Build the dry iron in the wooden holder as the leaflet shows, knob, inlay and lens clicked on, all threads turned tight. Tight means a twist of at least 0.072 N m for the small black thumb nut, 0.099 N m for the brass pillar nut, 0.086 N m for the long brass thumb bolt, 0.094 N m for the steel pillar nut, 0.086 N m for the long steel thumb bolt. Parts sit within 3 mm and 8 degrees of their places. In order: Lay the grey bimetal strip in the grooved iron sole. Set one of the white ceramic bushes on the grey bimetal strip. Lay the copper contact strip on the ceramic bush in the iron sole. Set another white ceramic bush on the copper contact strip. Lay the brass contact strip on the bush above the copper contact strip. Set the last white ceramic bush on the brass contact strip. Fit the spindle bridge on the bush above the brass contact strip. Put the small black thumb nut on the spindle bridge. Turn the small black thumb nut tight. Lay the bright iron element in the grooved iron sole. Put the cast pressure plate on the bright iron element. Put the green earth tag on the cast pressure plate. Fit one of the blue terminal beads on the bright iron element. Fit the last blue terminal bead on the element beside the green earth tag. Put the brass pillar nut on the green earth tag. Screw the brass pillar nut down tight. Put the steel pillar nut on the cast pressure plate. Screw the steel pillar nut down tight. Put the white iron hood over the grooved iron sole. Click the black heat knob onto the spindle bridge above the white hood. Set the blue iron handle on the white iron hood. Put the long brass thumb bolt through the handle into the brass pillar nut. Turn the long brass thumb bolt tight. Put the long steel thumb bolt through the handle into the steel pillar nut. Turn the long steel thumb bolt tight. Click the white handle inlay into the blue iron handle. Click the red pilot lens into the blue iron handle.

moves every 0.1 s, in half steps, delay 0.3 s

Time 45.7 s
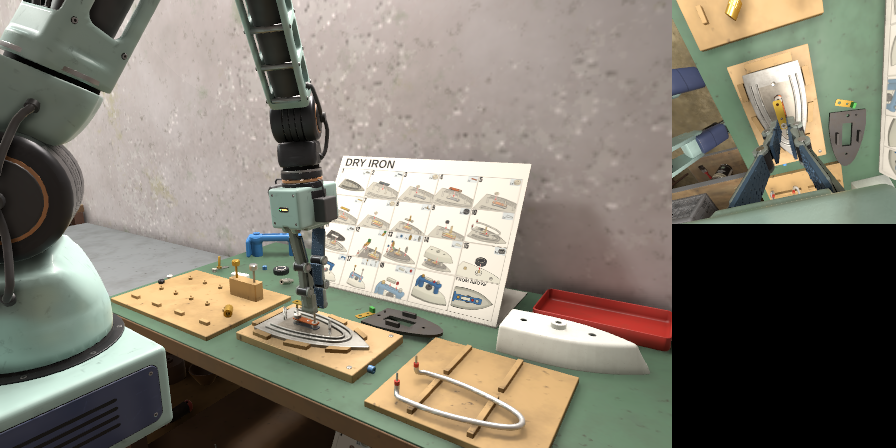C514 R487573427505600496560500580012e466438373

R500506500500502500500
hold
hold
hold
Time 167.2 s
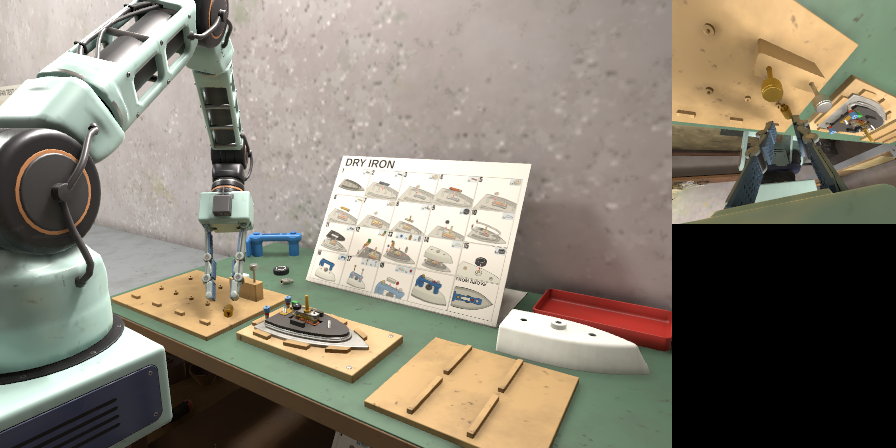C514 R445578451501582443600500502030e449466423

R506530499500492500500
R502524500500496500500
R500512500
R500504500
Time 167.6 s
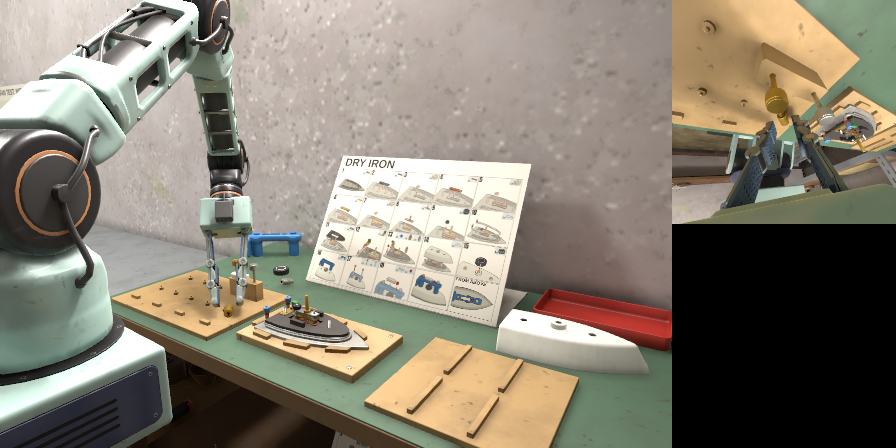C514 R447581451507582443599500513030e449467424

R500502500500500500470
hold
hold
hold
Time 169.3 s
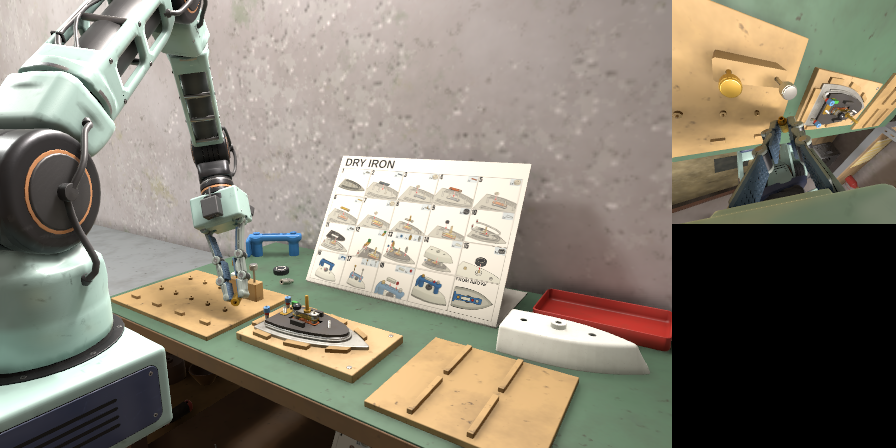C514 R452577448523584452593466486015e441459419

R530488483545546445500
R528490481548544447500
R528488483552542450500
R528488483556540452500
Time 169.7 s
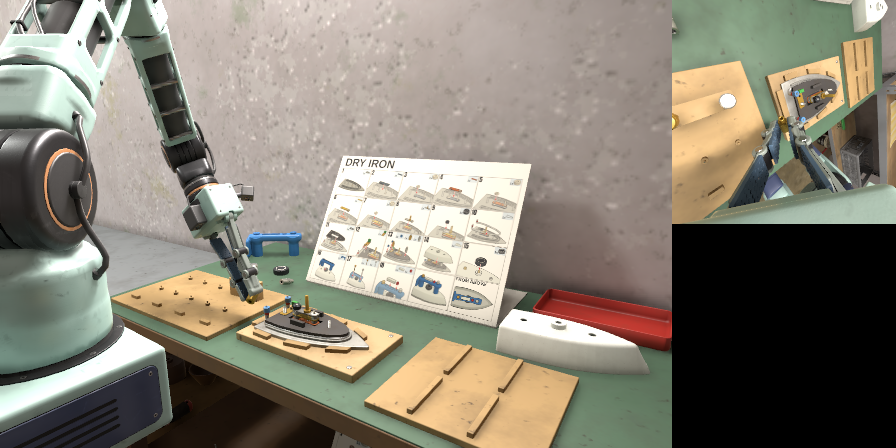C514 R458575444546582465559442444015e428451413

R528488483558538454500
R528488483559536457500
R526490485559532460500e440514497
R519502488548524471500e449520506
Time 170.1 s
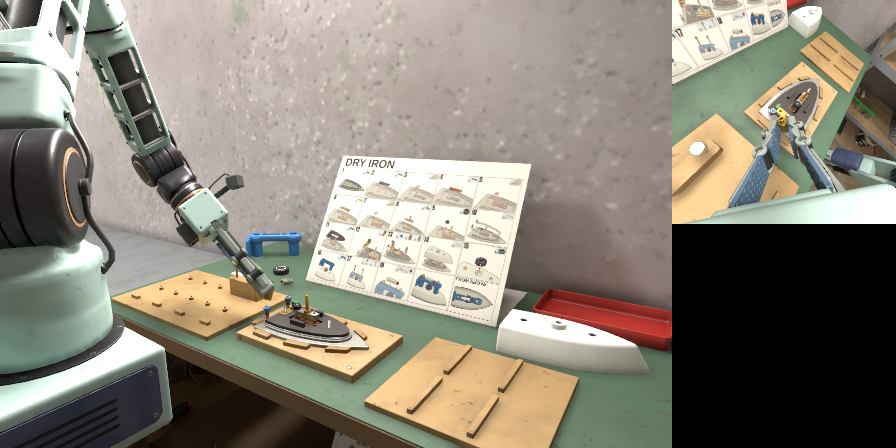C514 R465573440566572478516459410015e414448409

R513514491532514482500e458526513
R506518497515506490500e472524513
R502516498504502496500
R500510500
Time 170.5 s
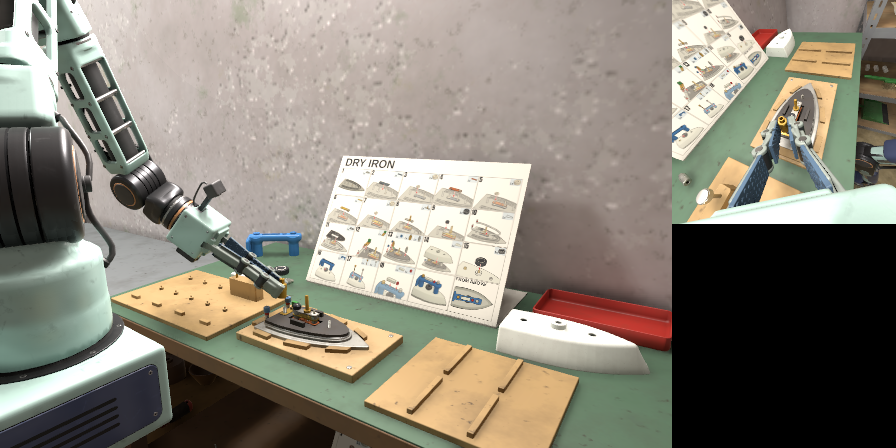C514 R470572437579560489489495401015e401451408

hold
hold
hold
hold
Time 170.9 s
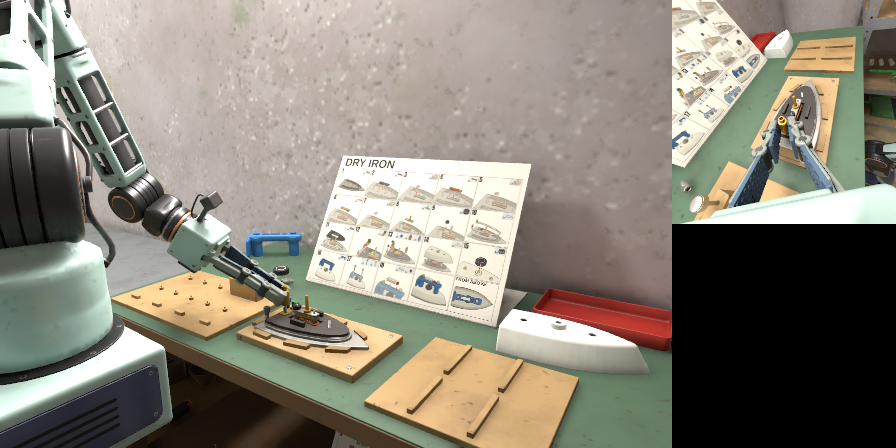C514 R471575437581558490487500401015e397455411

hold
R498500498
R498502498
R500504498500500498500
R500506500
R500504500
R500504500
hold
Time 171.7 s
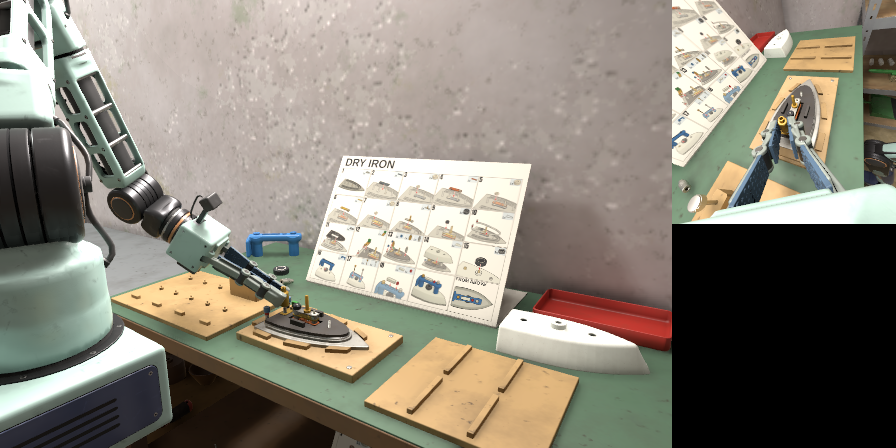C514 R471575437581558490487500401015e397455411

hold
hold
R500502500
R500504500
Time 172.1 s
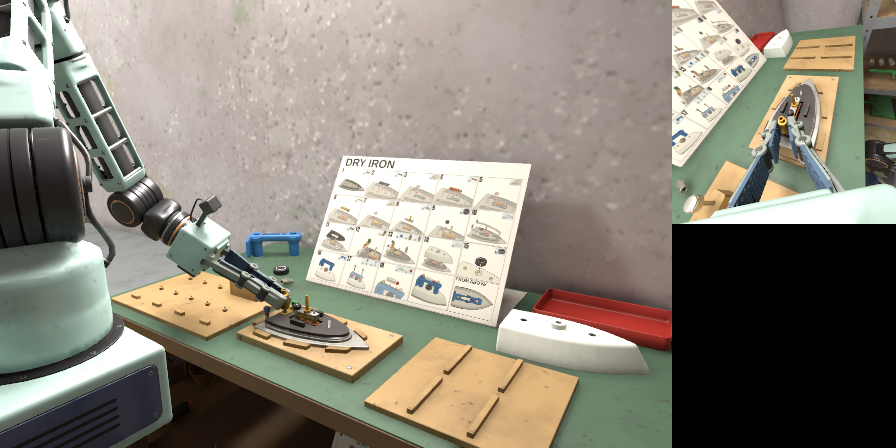C514 R471576437581557490487500401015e396456412

R500506500
R500506500
R500504500
hold
hold
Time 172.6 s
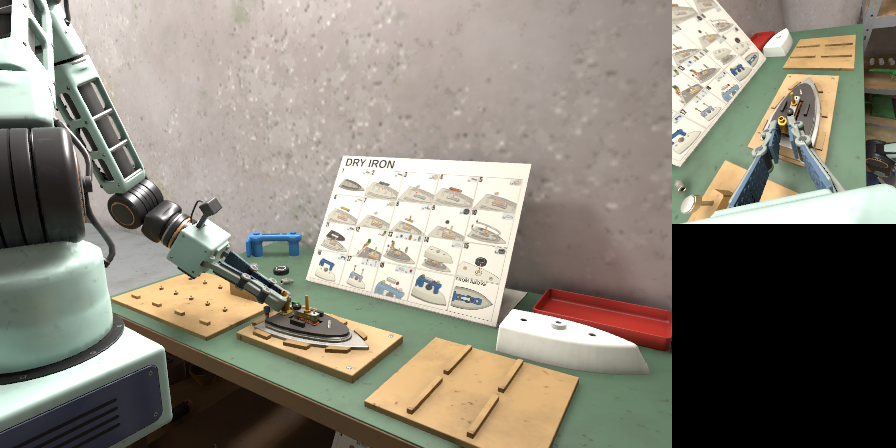C514 R471577437581557490487500401015e396457412

R500502502
hold
hold
R500502502500500500510
R500502502500500500508
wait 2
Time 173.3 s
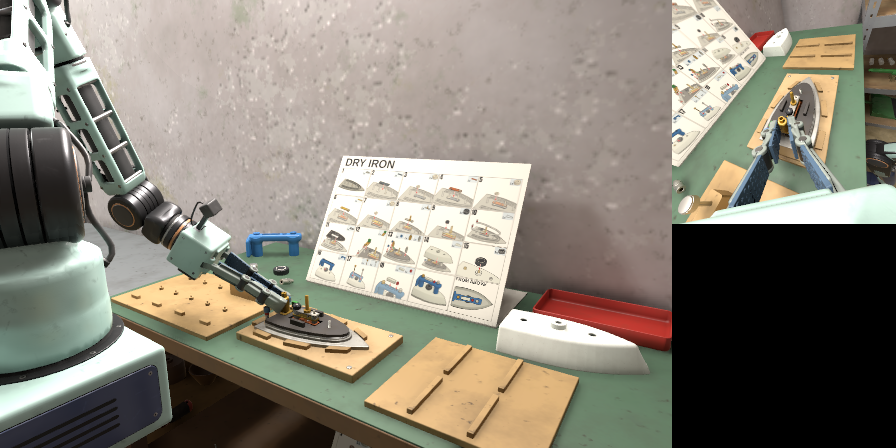C514 R471577436581557489487500401015e396457413

R500486498
R500462498
R500444498494496503500
R500436500483488508500
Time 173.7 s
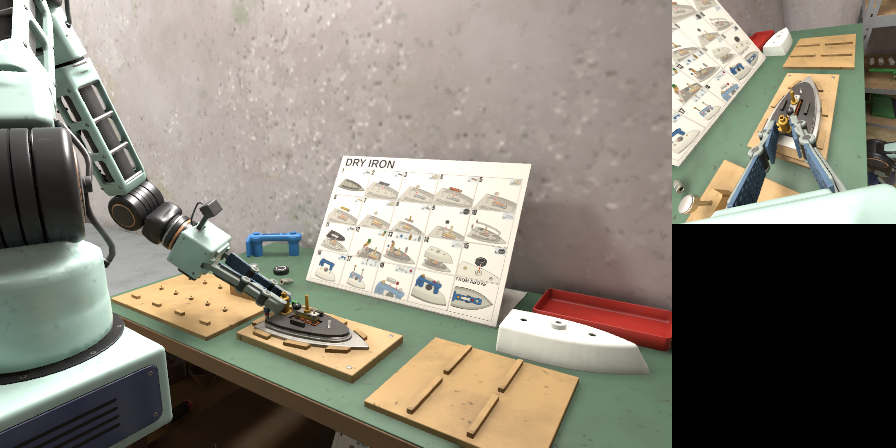C514 R471578437581557489487500401023e396457413

R502450500468476514500
R504476500453462521500
R506496499443452524500
R504502498440444527500
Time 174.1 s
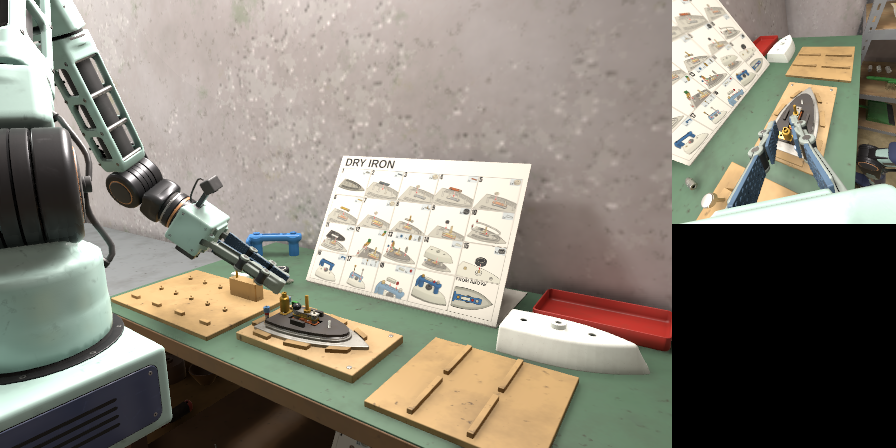C514 R470567437580559490492494401023e401448405

R502502500442440528493
R504502500442438528500
R504502500444436528500
R504500500448432528500
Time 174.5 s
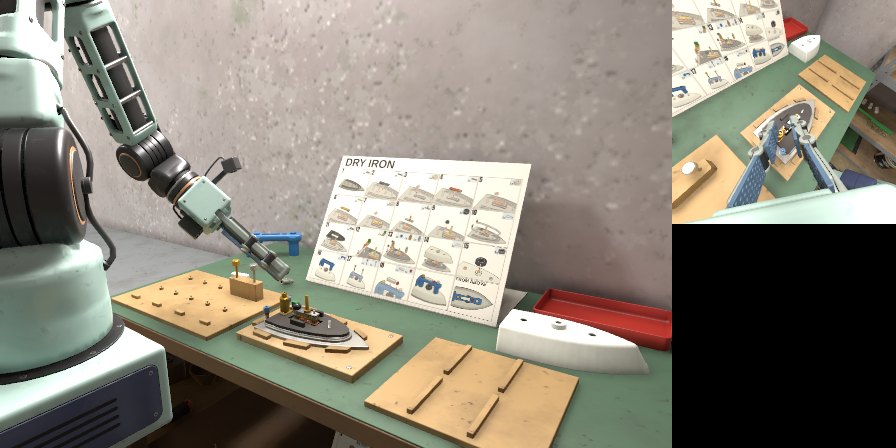C514 R471564436573568490523462410023e413440398

R502500498453430527500
R502502498453428527500
R502502500457428525500
R504500500461426526500
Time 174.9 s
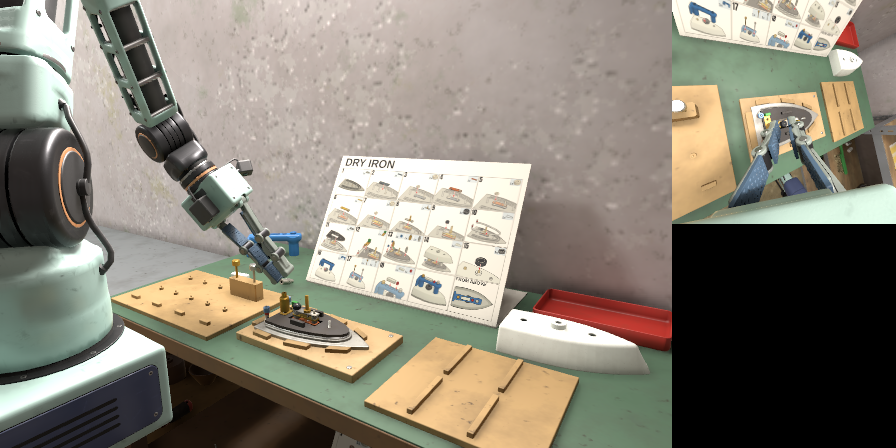C514 R472564437559580492572443462016e423436393

R504500498463422526500
R504500500465422526500
R504500500469420525500
R502502500473420525500
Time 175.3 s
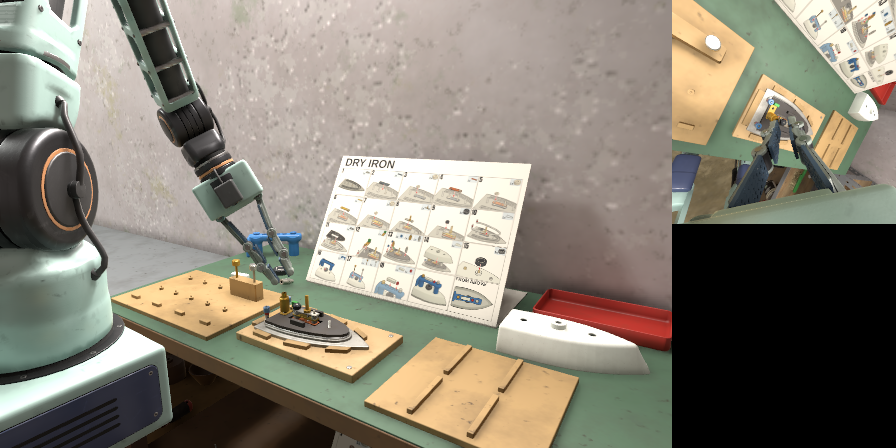C514 R472564436546588494586456525016e430433387

R502500498475418523500
R504500500479416524500
R504500500483416524500
R504500498485414522500
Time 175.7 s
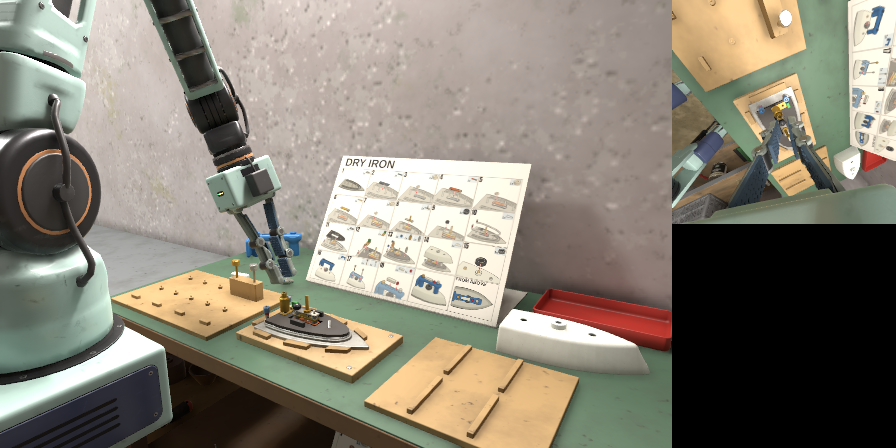C514 R473564436533594496565480573016e437432383

R502502498490414521500
R502502500492414521500
R504506500496422520500
R502518498498436516500
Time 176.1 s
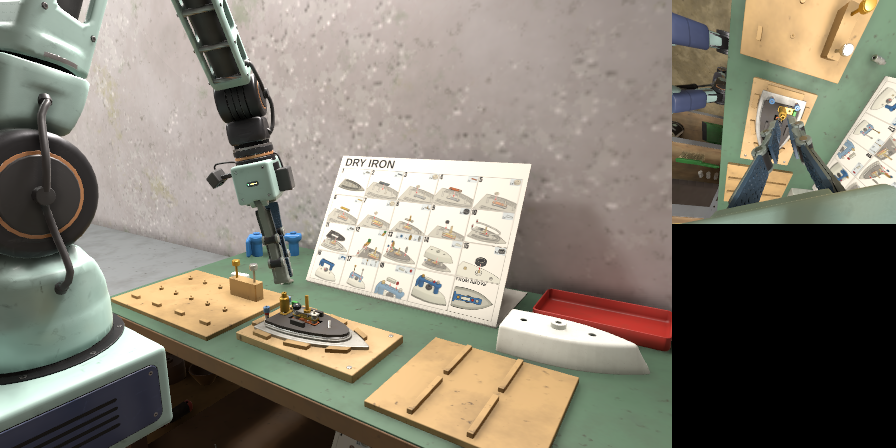C514 R474564437516599498502501600016e444432379

R500528500501456510500
R500534500501478506500
R500528500
R500514500
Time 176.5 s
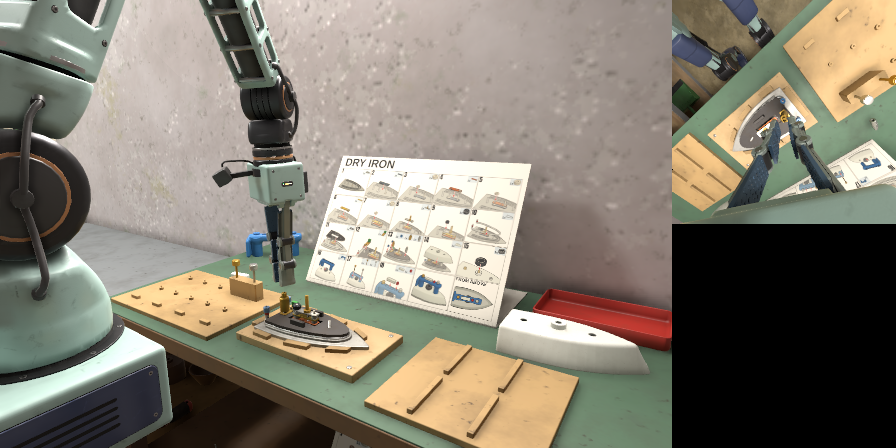C514 R474566436502600500447501585016e453434378

hold
hold
R500500500500500500484
hold
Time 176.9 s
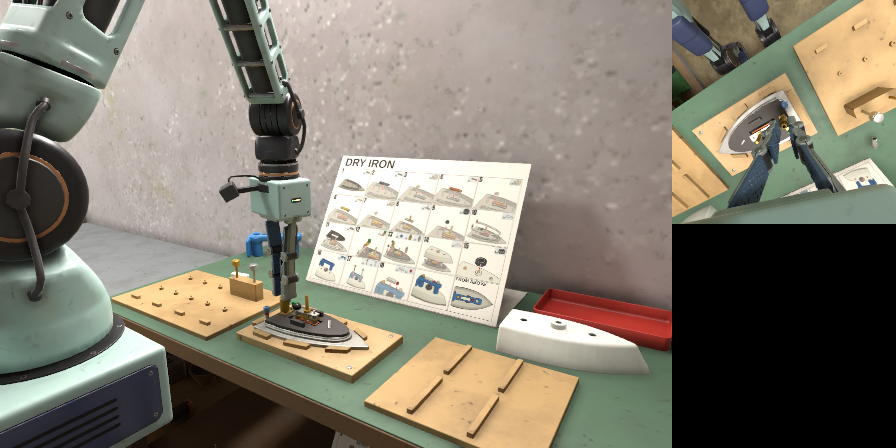C514 R474572437499600500439499579016e457436380

hold
hold
hold
hold
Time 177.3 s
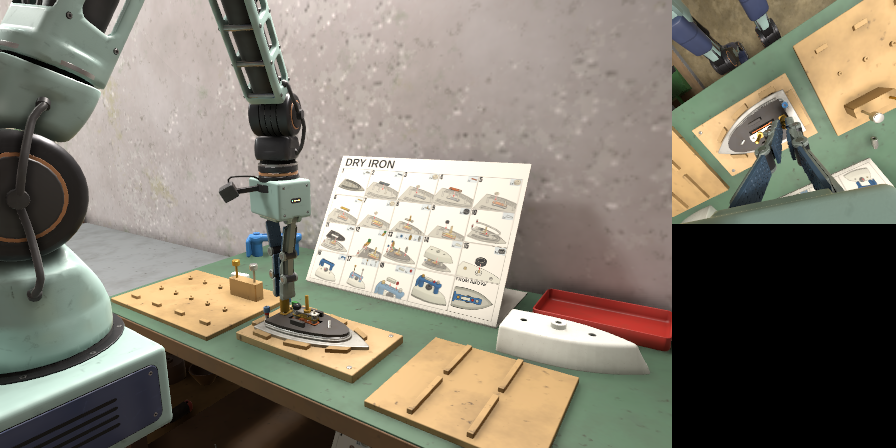C514 R474572437499600500439499579008e457436380

R500500500500506500500
R500500500500536500500
R500500500500570500500
R500500500500596500500
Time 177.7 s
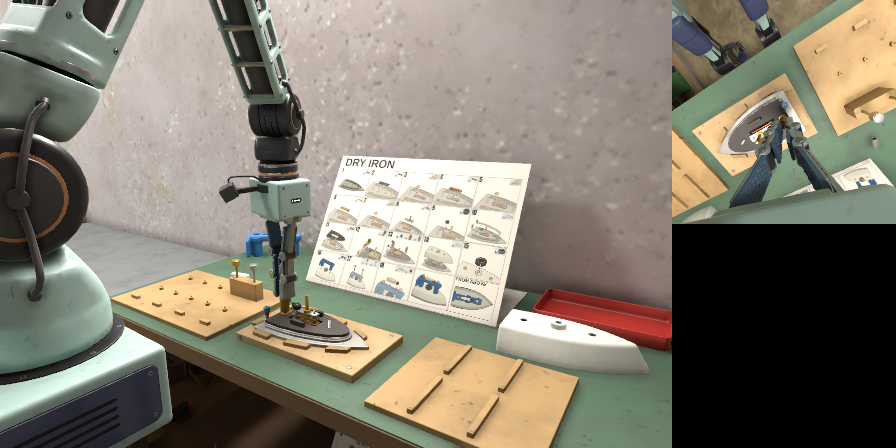C514 R474572436499600500439499580008e457436380

R500500500498608500500
R500500500498614500500
R500500500500616500500
R500500500500614500500
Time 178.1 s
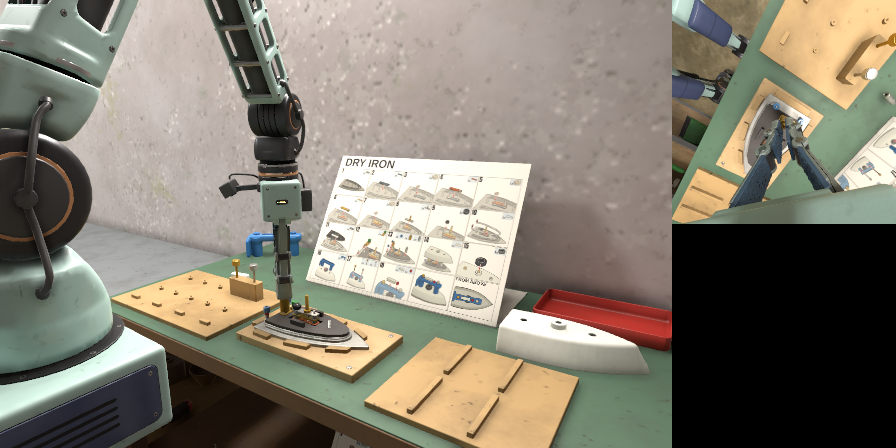C514 R474572437499600501492499600008e455436382

R502500500500616500500
R500500500498614500500
R500500500498614500500
R500500500500616500500
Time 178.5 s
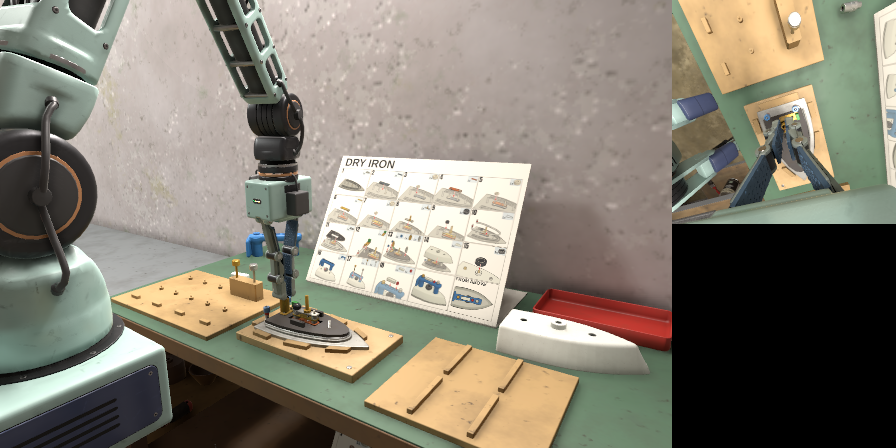C514 R474572437499600500572500569007e450435384

R500500500500616500500
R500500500500614500500
R500500500500616500500e472502517
R500500500500616500500
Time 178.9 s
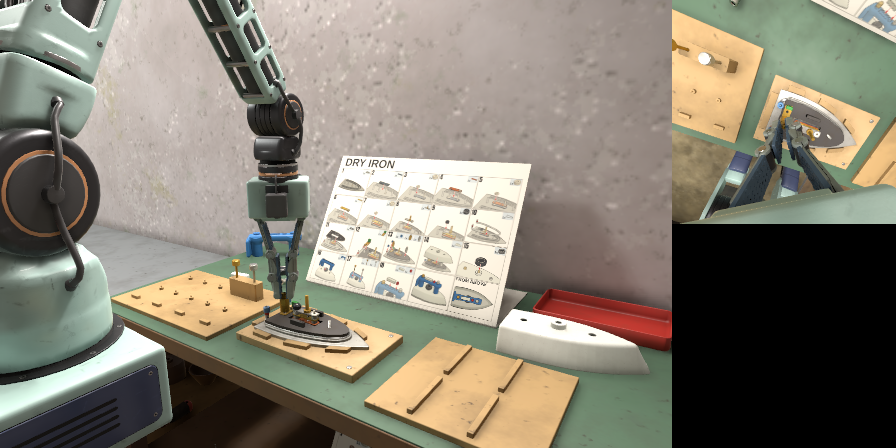C514 R474572437499600500599501489007e445435387

R500500500498616500500
R500500500500616500500
R500500500500616500500
R500500500500616500500
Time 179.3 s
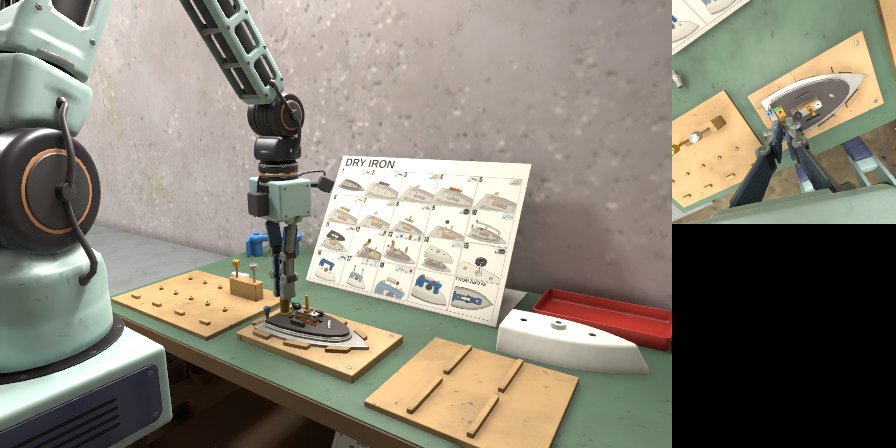C514 R474572437499600500554501416007e440436390

R500500500500614500500
R500500500498614498500
R500500500498614500500
R500500500500616500500
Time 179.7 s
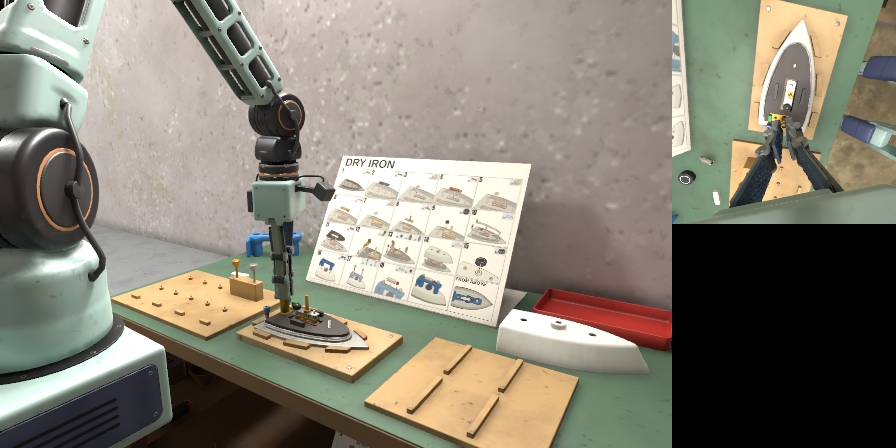C514 R474572437499600501469500405007e435437393

R500500500500614498500
R500500500500602498500
R500500500500584500500
R502500502500548500500
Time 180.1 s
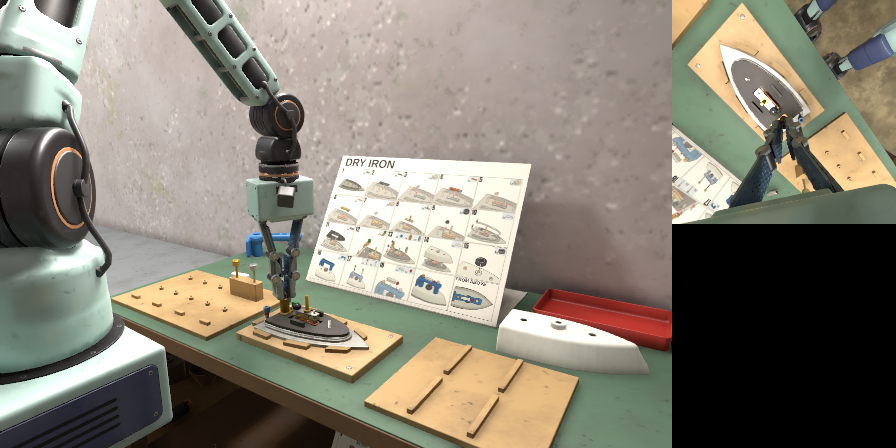C514 R474572437499600501407499463007e429438397

R502500502500516500500
hold
hold
R500500500500498500510
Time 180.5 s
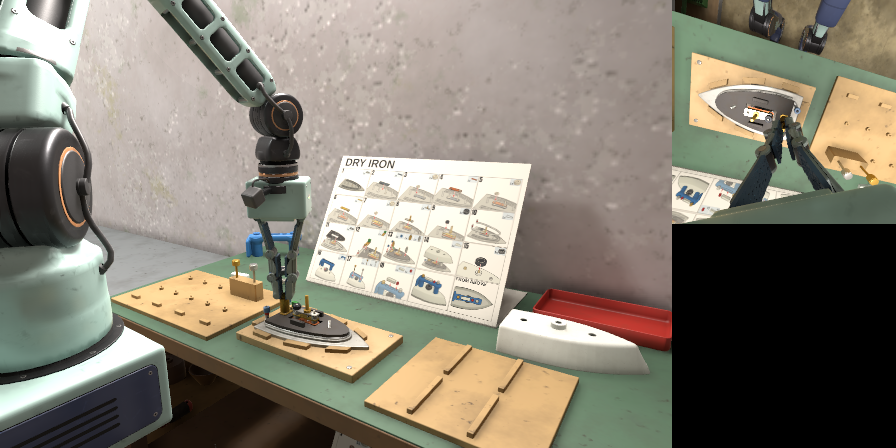C514 R474572437499600500401499513007e424440400

R500500500500498500507
R500500500
hold
R500500500500482500500
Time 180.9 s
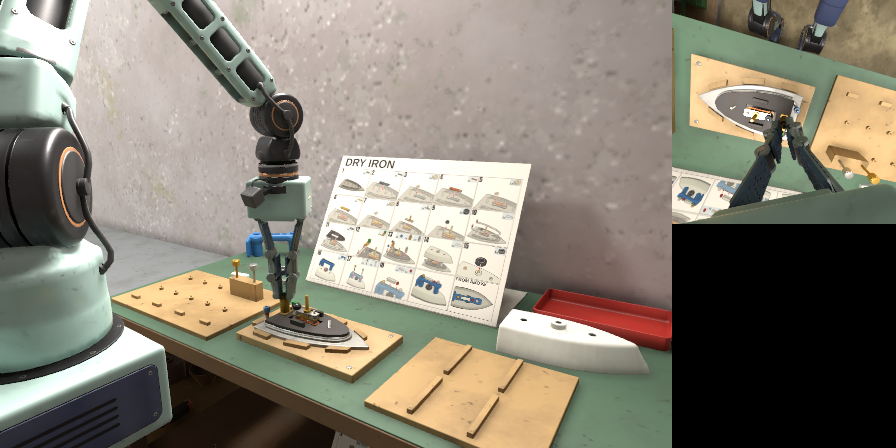C514 R474572437499600500401499513013e424440400

R500500500500448500500
R500500500500416500500
R502500500500396500500
R500500500500386500500
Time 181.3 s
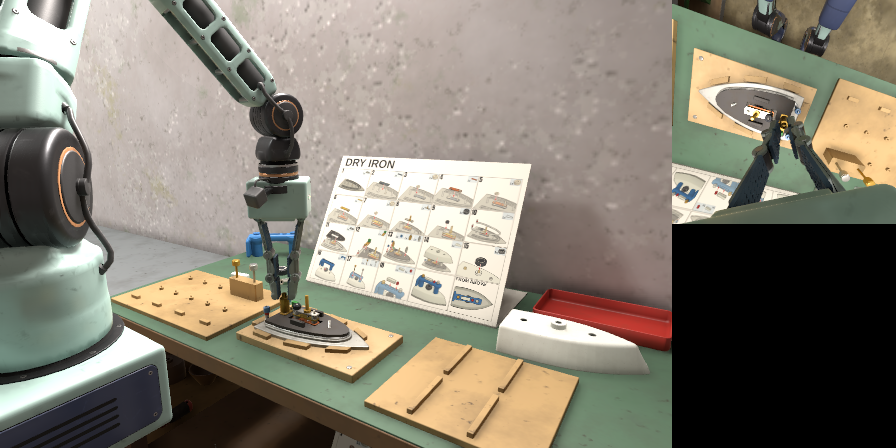C514 R474572437499600500400499502015e425440400

R500500500500384500500
R500500500500384500500
R500498500500386500500e520494486
R500500500500386500500
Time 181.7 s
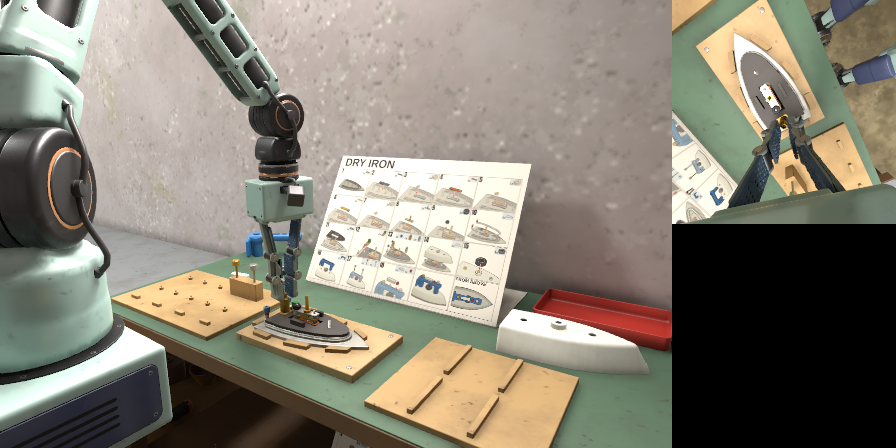C514 R474572437500600500429500430015e431438396

R498500500500384500500
R500500500500386502500
R500500500500384502500
R500500500500384500500
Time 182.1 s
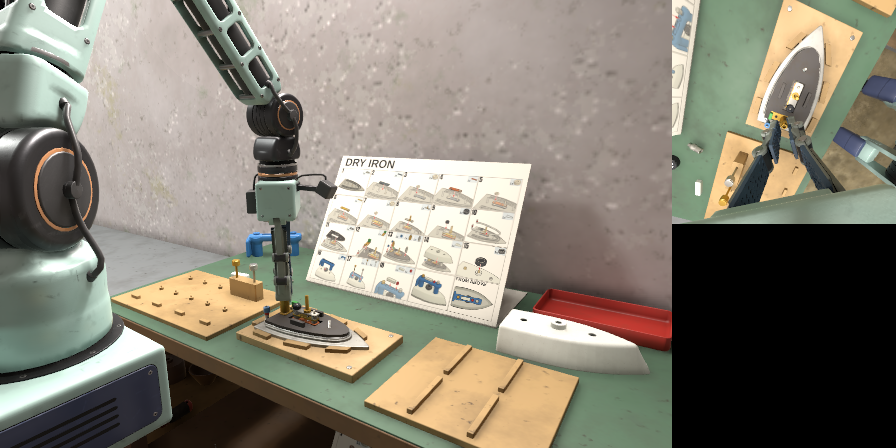C514 R474572437500600500509500400015e436436393

R500500498500386500500
R500500500500384500500
R500500500500384500500
R500500500500386500500
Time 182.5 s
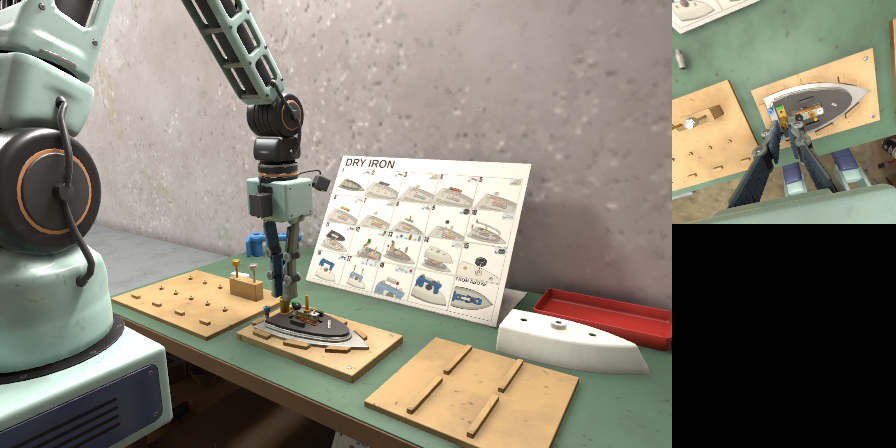C514 R474572437500600500582500443015e441436390

R500500500500386500500
R500500500500384500500
R500500500500386500500
R500500500500384500500
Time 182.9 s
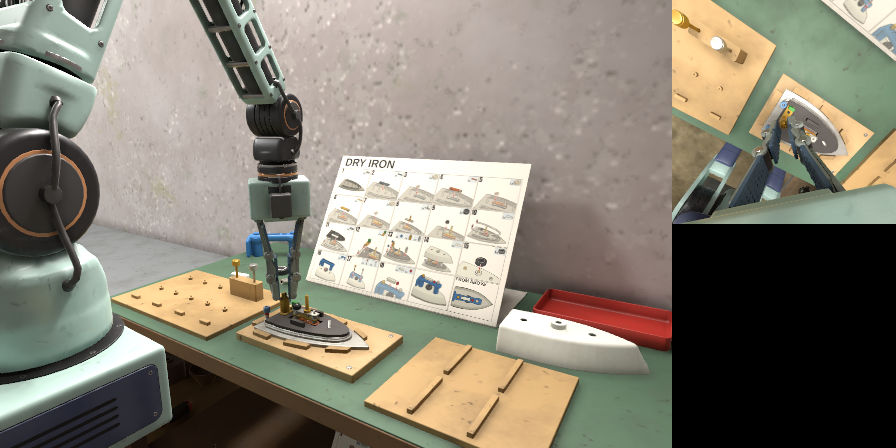C514 R474572437500600500596500528015e446435387

R500500500500386500500e517502492
R500500500500384500500
R500500500500386500500
R500500498500390500500
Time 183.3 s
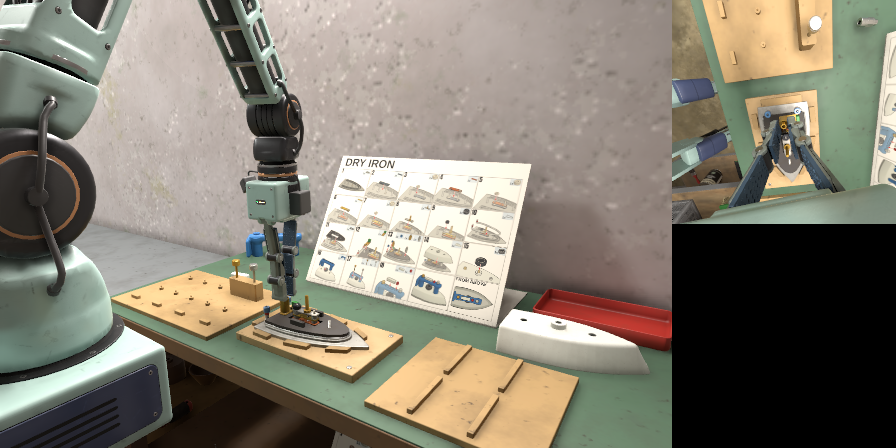C514 R474572437500600500539500592015e451435384

R500500500500404500500
R500500500500432500485
R500500500500470500500
hold
